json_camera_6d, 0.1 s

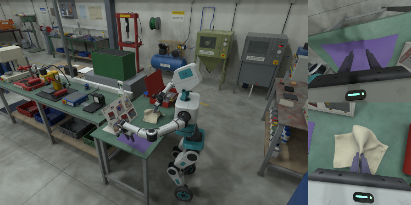R 8 108 2100, -31 74 60, 47 -44 77, 6. L -221 354 1710, 19 67 72, -84 -26 47, 50. Base. Camera 1219, 0 -87 -50
{"right": {"position": [0.008, 0.108, 2.100], "rotation": [-0.831, -0.516, 0.209, 0.465, -0.438, 0.769], "gripper": 0.006}, "left": {"position": [-0.221, 0.354, 1.710], "rotation": [-0.504, 0.696, -0.511, -0.841, -0.263, 0.472], "gripper": 0.050}, "base": [0.000, 0.000, 0.000]}

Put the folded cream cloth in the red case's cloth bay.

{"right": {"position": [0.008, 0.067, 2.076], "rotation": [-0.832, -0.517, 0.204, 0.465, -0.445, 0.765], "gripper": 0.005}, "left": {"position": [-0.221, 0.354, 1.710], "rotation": [-0.504, 0.696, -0.511, -0.841, -0.263, 0.472], "gripper": 0.050}, "base": [0.000, 0.000, 0.000]}
